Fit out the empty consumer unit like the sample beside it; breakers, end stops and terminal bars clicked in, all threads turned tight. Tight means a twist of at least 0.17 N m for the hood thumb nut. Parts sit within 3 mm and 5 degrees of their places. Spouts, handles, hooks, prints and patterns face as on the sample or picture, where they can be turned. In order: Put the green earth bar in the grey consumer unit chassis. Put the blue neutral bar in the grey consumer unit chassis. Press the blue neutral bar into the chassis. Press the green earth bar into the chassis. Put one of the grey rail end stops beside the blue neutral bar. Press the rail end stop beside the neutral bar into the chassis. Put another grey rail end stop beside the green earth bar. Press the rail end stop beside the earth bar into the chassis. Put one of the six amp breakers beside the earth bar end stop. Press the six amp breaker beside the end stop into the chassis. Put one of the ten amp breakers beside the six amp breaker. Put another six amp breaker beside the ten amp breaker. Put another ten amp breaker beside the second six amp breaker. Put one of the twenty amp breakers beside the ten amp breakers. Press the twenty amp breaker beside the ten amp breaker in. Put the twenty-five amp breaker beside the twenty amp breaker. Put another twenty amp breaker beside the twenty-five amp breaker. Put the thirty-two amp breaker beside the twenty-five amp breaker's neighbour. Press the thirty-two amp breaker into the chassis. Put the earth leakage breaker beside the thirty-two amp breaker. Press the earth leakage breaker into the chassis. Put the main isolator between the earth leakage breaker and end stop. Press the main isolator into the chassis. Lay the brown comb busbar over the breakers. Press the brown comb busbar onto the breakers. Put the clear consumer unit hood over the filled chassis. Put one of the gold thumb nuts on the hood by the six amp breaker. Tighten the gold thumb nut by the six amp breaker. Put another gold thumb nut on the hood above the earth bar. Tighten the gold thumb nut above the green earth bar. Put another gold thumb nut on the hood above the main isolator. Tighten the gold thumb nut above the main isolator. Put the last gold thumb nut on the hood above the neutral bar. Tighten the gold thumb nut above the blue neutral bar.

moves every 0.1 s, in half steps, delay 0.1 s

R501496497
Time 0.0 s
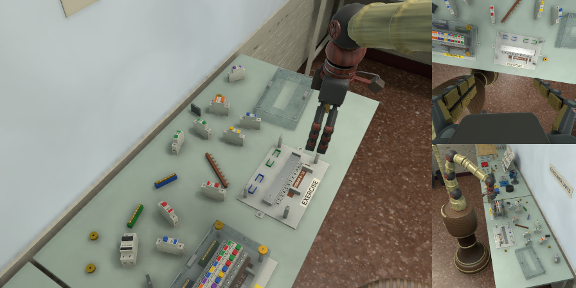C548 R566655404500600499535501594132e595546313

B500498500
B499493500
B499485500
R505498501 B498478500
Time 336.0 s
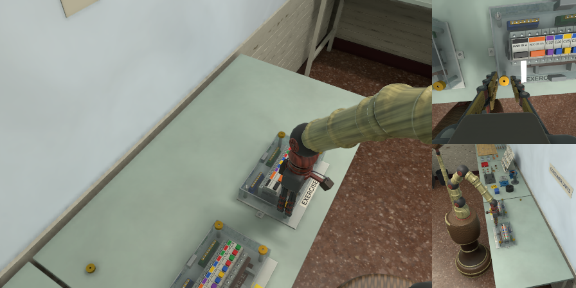C548 R556724395500600500548500588033e588577333

R501496497500390500500
R501496497500388500500
R502496496502388499500
R502496496502390499500
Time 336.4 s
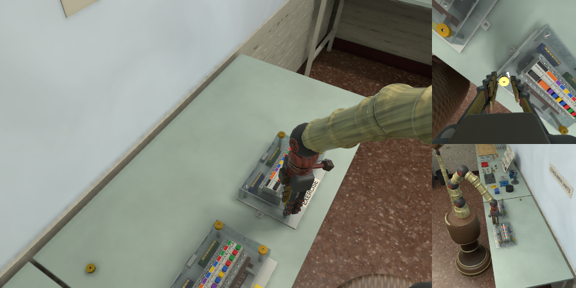C548 R556723395500600500468500595033e588577333

R501498497500390500500
R501498497500390500500
R502498499502388499487
R502496499502388499500
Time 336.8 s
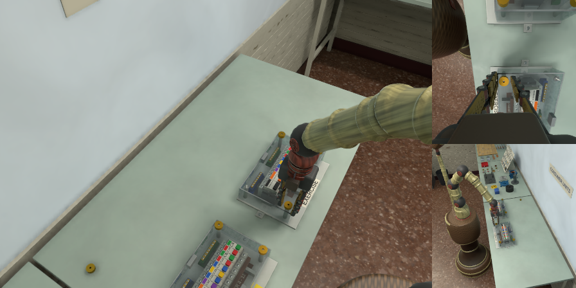C548 R556723395500600500409500541033e588577333

R501496497502398499500
R501496497500438500500
R502496496500486500500
R501496497500544500500
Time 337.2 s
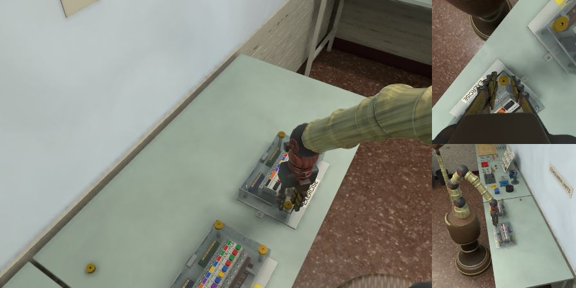C548 R556723395500600500403500474030e588577332

R501498497500590500500
R501498497500608500500
R501496497501612502496
R501496497499612503500
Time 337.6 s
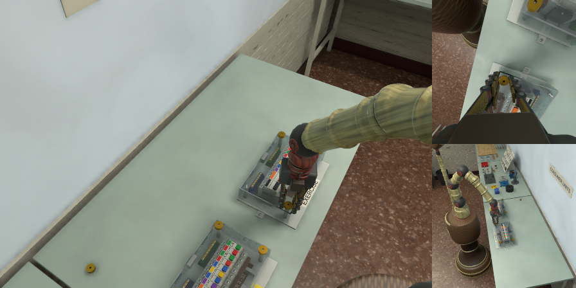C548 R556723395500600500404500527023e588577333

R501496497499612503500
R501496497499612503500
R500496496500612500500
R500496496500612500500
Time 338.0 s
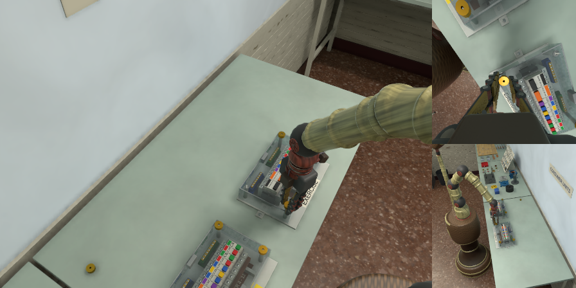C548 R556723395500600500455500589023e588577333

R500496496499612503500
R500496496499610503500
R500496496501610502500
R500496496501612502500
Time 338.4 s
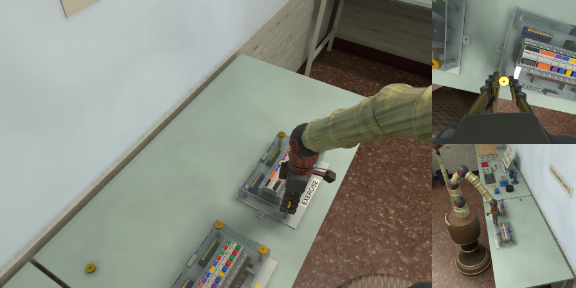C548 R556723395500600500536500593023e588577332

R500496496499612503500
R500496496499612503500
R500496496499612503500
R500496496499612503500
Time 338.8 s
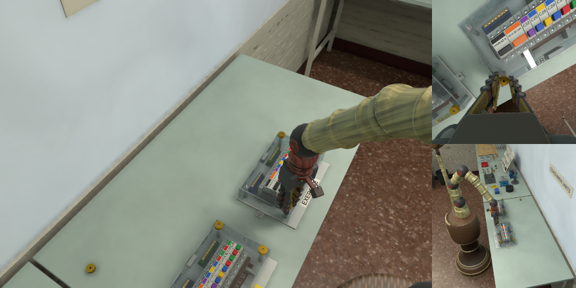C548 R556723395500600500593499537023e588577332

R500496496499612503500
R500496496499612503500
R501496497499610503500
R501496497499610503500
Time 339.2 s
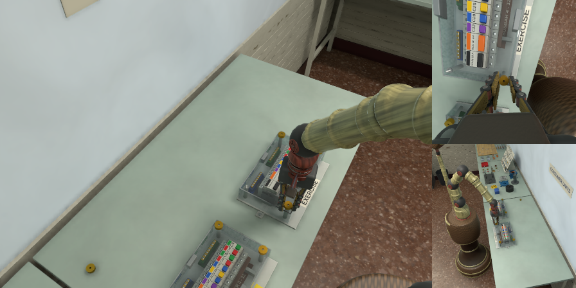C548 R556724395501600500590500456023e588577332

R501496497499612503500
R501496497501612502500
R501496497501612502500
R501496497500612500500
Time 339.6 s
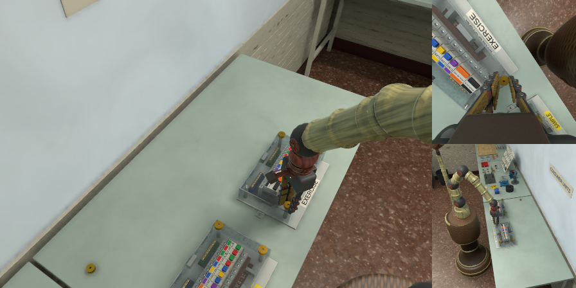C548 R556724395500600500528500404023e588577333

R501496497500612500510
R501496497501612502500
R501496497499604503500
R501496497499564503500
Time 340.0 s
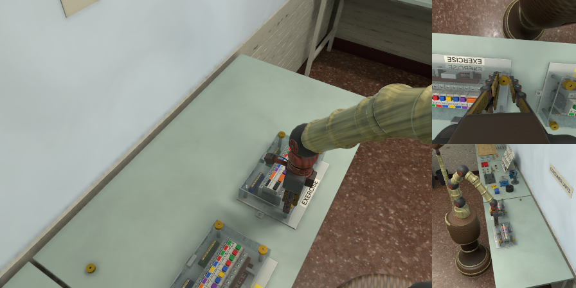C548 R556724395500600500448500415023e588577332

R501494497500524500500
R501496497
hold
hold
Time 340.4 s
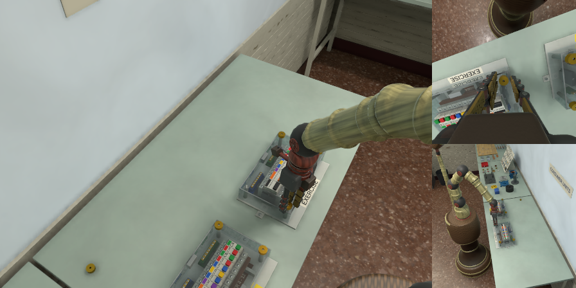C548 R556723395500600500425500434033e588577332

hold
R502496496500452500500
R502496496500406500500
R501498497502390499500
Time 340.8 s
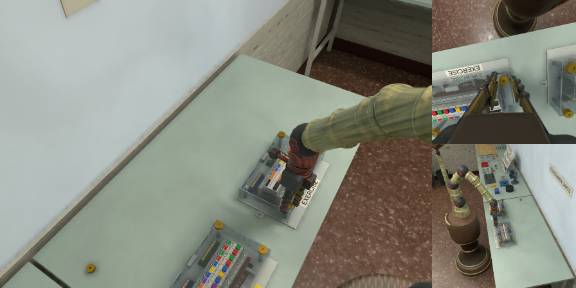C548 R556723395500600500443500418033e588577333

R502498499502390499500
R501496497500388500500
R501496497500388500500
R501498497502388499500
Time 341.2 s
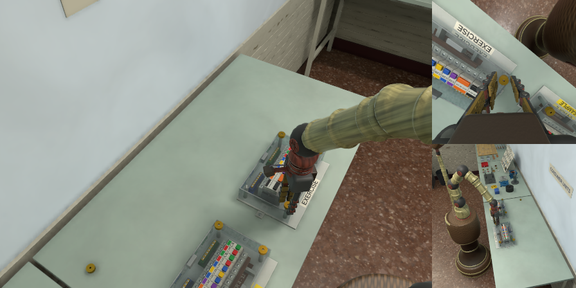C548 R556723395500600500522500402033e588577332

R503498498502388499500
R501496497499388498500
R501496497499388498500
R502496499500388500500
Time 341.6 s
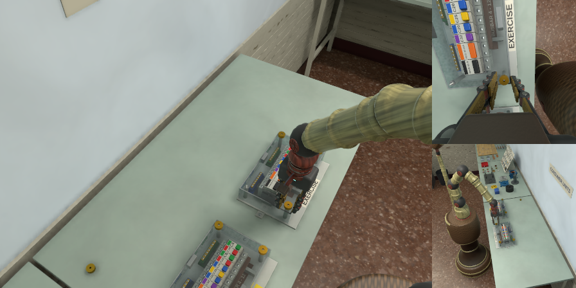C548 R556723395500600500587500451033e588577333

R502496499500388500500
R501496497502388499500
R501498497502388499500
R502498496500388500500
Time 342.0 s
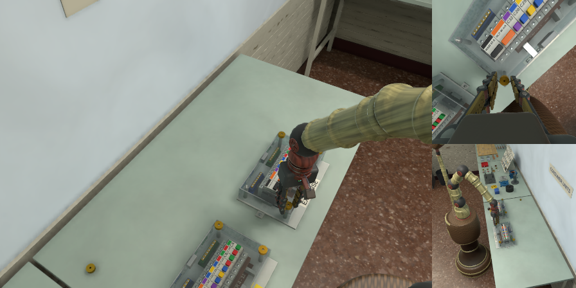C548 R556723395500600500595500531033e588577333

R502498496500388500500
R502496499502388499500
R501496497502388499500
R501496497502388499500
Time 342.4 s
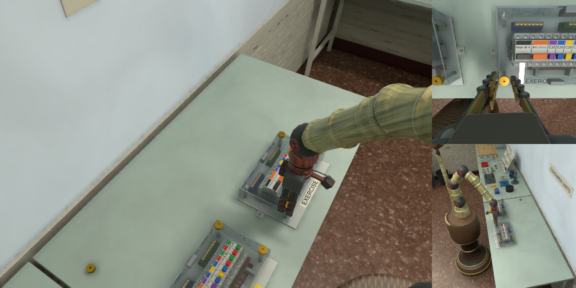C548 R556723395500600500540500591033e588577333

R501498497500390500500
R501498497499390498500
R502496499502388499500
R502496499502388499500
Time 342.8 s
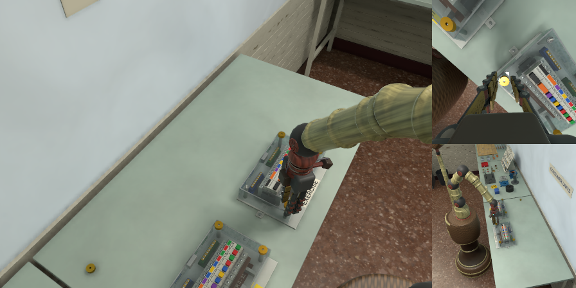C548 R556724395500600499460501592033e587577333

R502496496502388499500
R501498497500388500500
R501496497500388500487
R501496497500388500500
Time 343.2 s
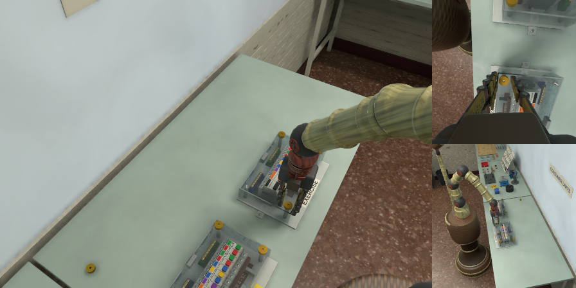C548 R556723395500600500405500532033e588577333

R501496497502396499500
R501498497502436499500
R502498496500486500500
R502496496500546500500
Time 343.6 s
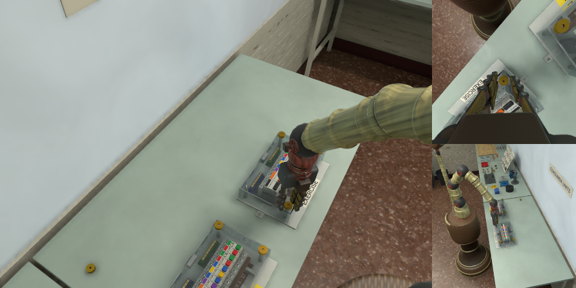C548 R556723395500600500404500473028e588577332

R502496499500590500500
R501496497501608502500
R501496497501612502500
R501496497499612503500
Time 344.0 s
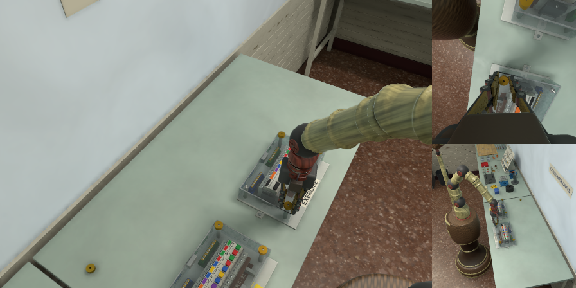C548 R556723395500600500407500537023e588577332

R501496497498612501500
R501496497498612501500
R501496497500612500500
R501496497501612502500
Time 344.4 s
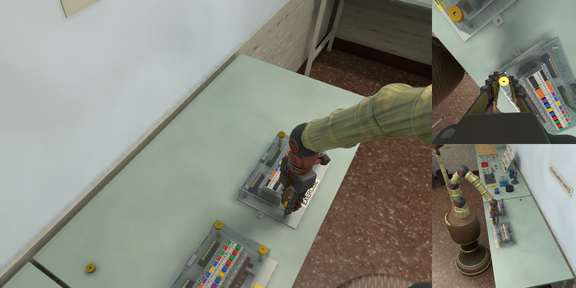C548 R556724395500600500465500594023e587577333

R501496497501610502500
R500496496499610503500
R500496496499612503500
R500496496499612503500
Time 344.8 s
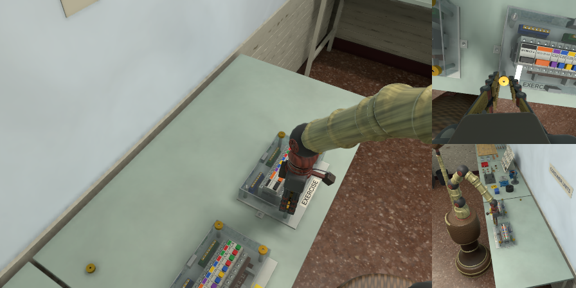C548 R556724395500600500545500589023e587577333

R500496496498612501500
R500496496498612501500
R500496496499612503500
R500496496501612502500
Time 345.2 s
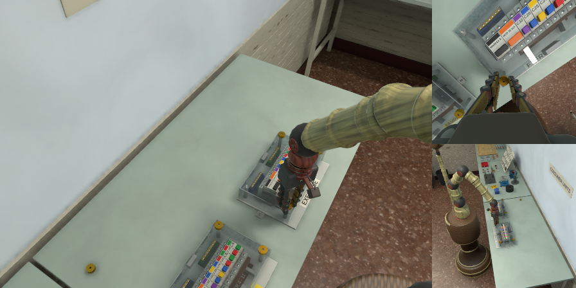C548 R556724395501600500596499527023e587577333

R500496496501612502500
R500496496499612503500
R500496496499610503500
R498496497499610503500
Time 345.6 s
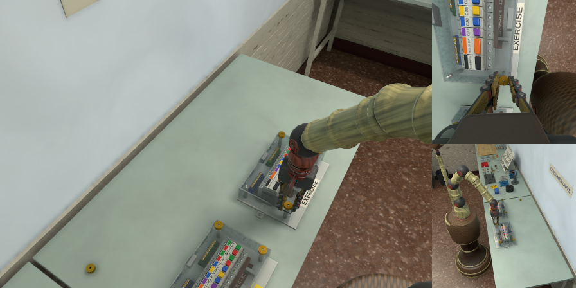C548 R556724395501600500585500447023e587577333

R498496497501612502500
R499496498501612502500
R499496498501612502500
R499496498499612503500
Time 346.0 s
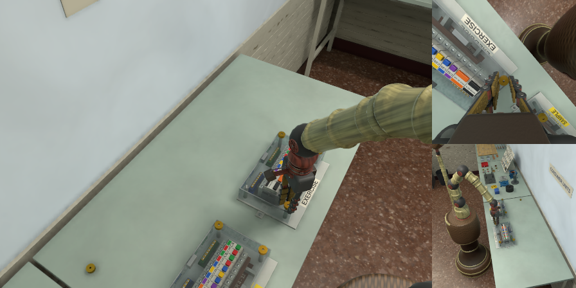C548 R556724395501600500518500402023e587577333

R501496497501612502510
R501496497501612502500
R501494497501604502500
R501496497501566502500
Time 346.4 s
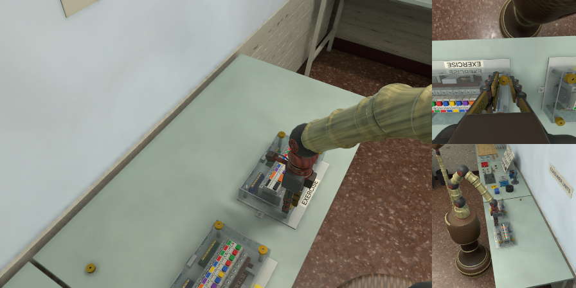C548 R556724395500600500440500420026e587577333

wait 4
R501496497500500500500
hold
hold
hold
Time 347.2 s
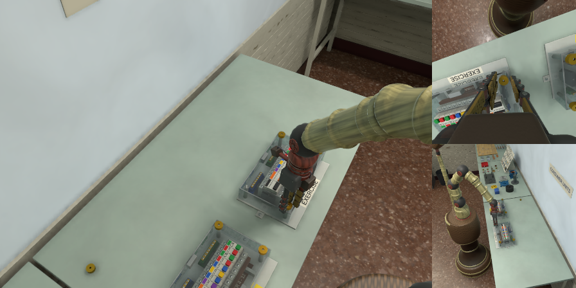C548 R556723395500600500425500433033e588577333

R501496497500456500500
R501496497500414500500
R502496499500398500500
R503498498502396499500
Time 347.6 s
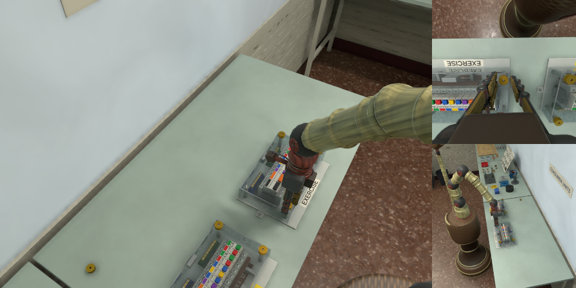C548 R556723395500600500458500409033e588577333

R502498496502394499500
R501496497500396500500
R501496497500396500500
R501498497502396499500
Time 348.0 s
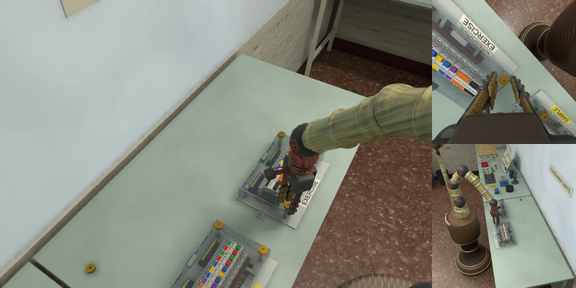C548 R556723395500600500534500406033e588577332

R502498496501396497500
R501496497499396498500
R502496499500396500500
R502496499500396500500
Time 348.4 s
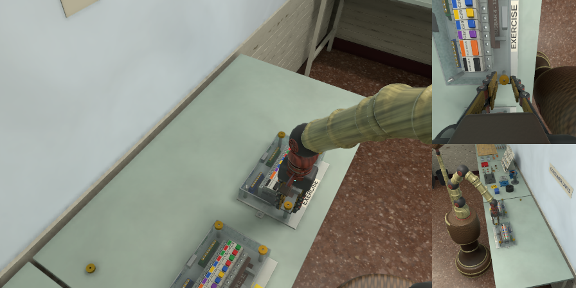C548 R556723395500600500590500457033e587577333

R502496496500394500500
R501498497502394499500
R501498497502396499500
R501496497500396500500
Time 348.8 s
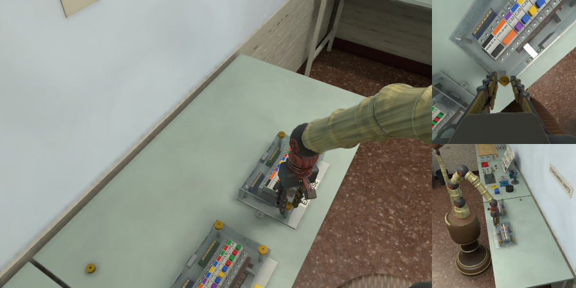C548 R556723395500600500594500533033e588577333

R502496499500396500500
R502496499502396499500
R501498497502396499500
R502498496502396499500
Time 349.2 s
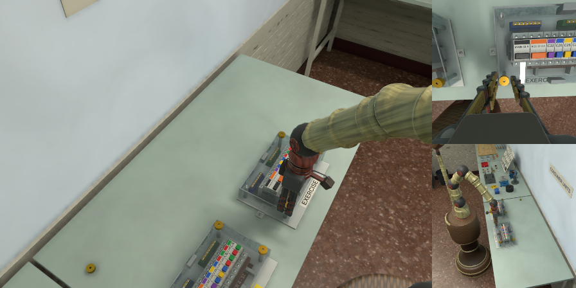C548 R556723395500600500544500590033e588577333

R502498496500396500500
R501496497499396498500
R502496499502396499500
R501496497502396499500
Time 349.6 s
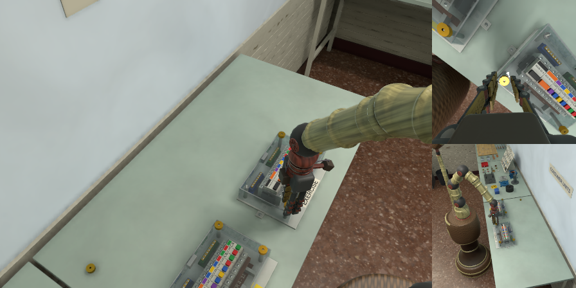C548 R556723395500600499469501595033e588577333

R501496497502396499500
R501496497500396500500
R501498497500396500500
R501498497500396500481
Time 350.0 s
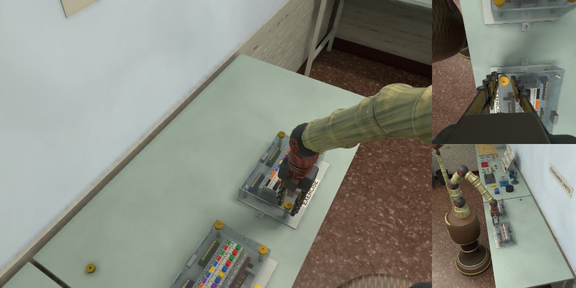C548 R556723395500600500411500546033e588577333

R501496497502394499500
R502496499502402499500
R502496496500440500500
R502498496500488500500
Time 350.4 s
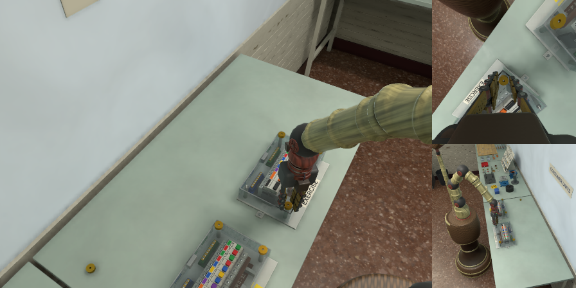C548 R556723395500600500403500476024e588577333

R501496497500546500500
R501496497500588500500
R501496497501608502500
R501496497501610502500
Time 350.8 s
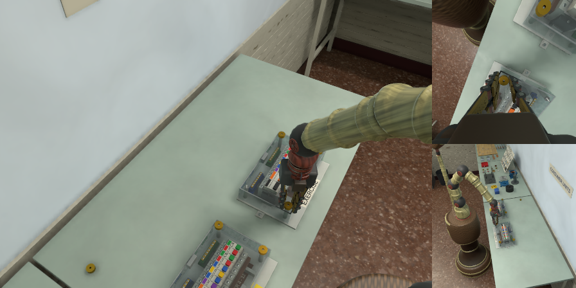C548 R556723395500600500401500516023e588577333

R501496497499610503500
R501496497499610503500
R500496496499610503500
R500496496501610502500
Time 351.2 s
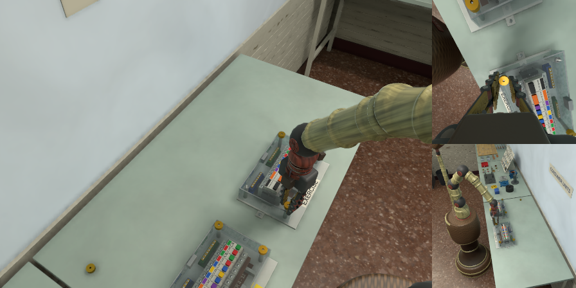C548 R556723395500600500444500583023e588577333

R500496496501610502500
R500496496499610503500
R500496496499610503500
R500496496501610502500
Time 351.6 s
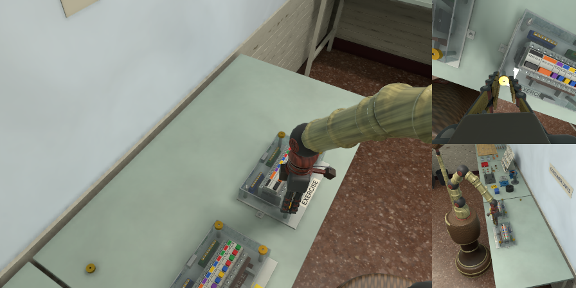C548 R556723395500600500523500597023e588577333

R500496496501610502500
R500496496499610503500
R500496496499610503500
R500496496499610503500
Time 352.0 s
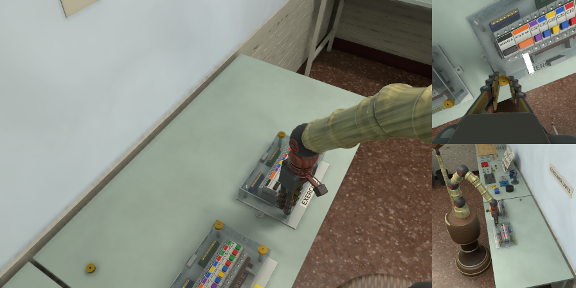C548 R556723395500600500587499550023e588577333

R500496496499610503500
R501496497499610503500
R501496497499610503500
R501496497499604503500
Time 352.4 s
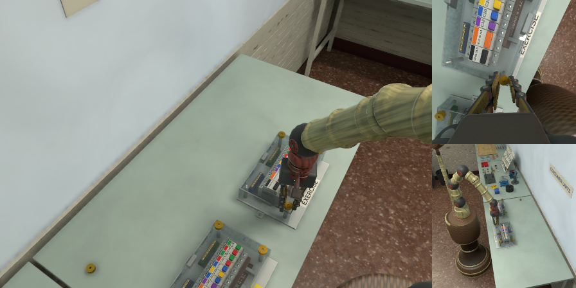C548 R556723395501600500596499471023e587577333

R501496497501570502500
R501496497501534502500
R501496497501512502500
hold
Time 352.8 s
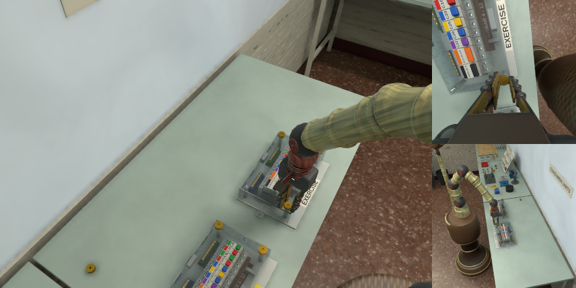C548 R556724395501600499574499433023e587577333

hold
R501496497501538502500
R501496497501576502500
R501496497501590502500
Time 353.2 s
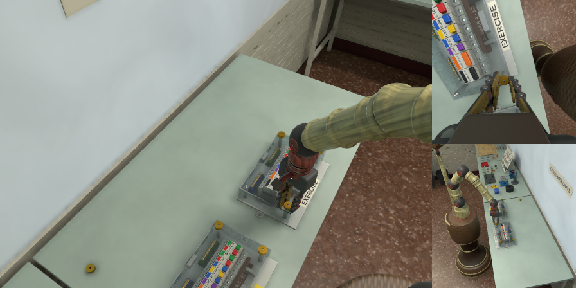C548 R556724395501600499559499419023e587577333

R501496497501590502500
R501496497501590502500
R501496497501592502500
R501496497501592502500
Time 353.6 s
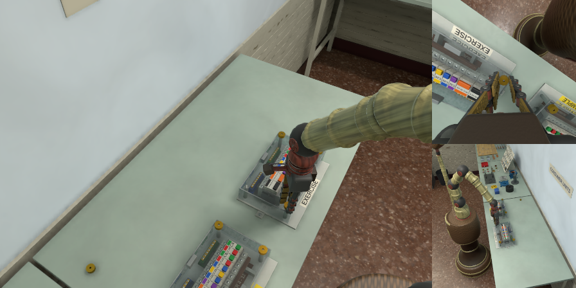C548 R556724395500600499496499400023e587577333

R501496497501592502500
R501496497501592502500
R501496497500586500500
R501496497500560500500
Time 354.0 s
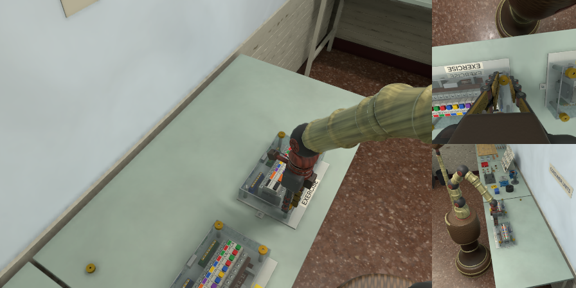C548 R556724395500600500434500424023e588577333

R502496496500530500500
R502496496500512500500
hold
hold
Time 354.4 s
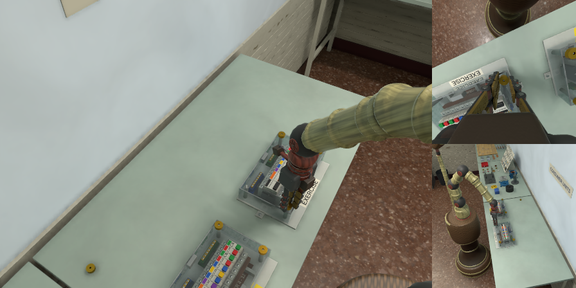C548 R556724395500600500420500440023e588577333

R502496496500498500510
R502496496500496500500
R501496497500496500500
R501496497500488500500
R501496497500450500500
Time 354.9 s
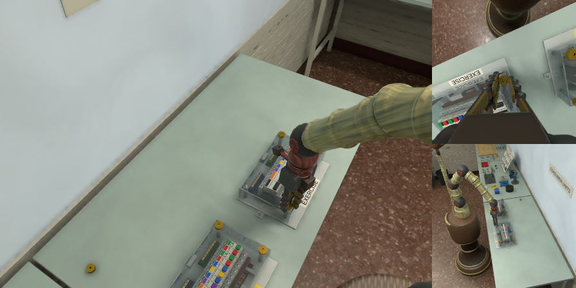C548 R556724395500600500421500438023e588577333

R501496497500410500490
R501496497502390499500
R501496497502396499500
R502496496500436500500
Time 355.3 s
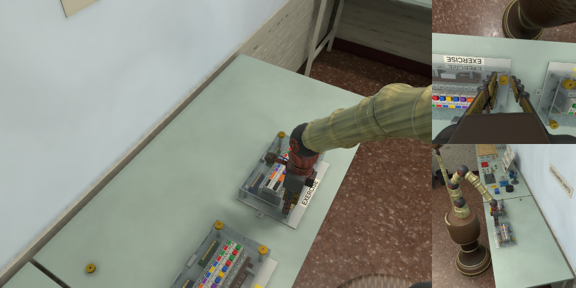C548 R556723395500600500466500406033e588577333

R502498499500484500500
R502498499500534500500
R501498497500570500500
R501496497500586500500
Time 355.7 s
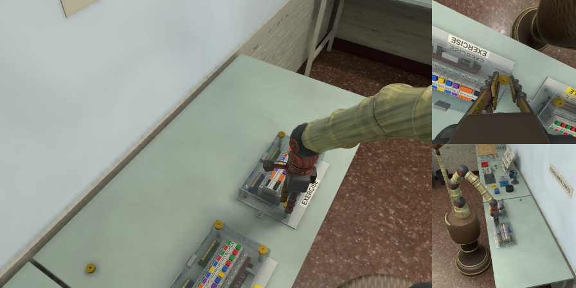C548 R556723395500600500483500401024e588577333

R502496496500584500500
R501496497501558502500
R501496497501530502500
hold
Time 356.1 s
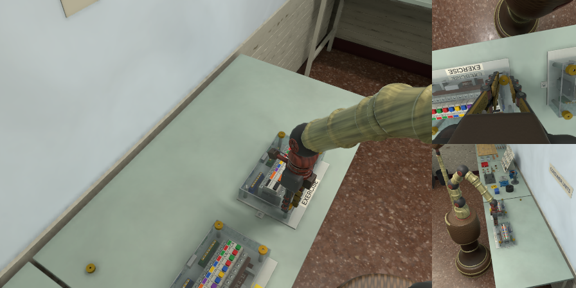C548 R556723395500600500435500424023e588577333

R501496497500506500500
hold
hold
R501496497500502500515
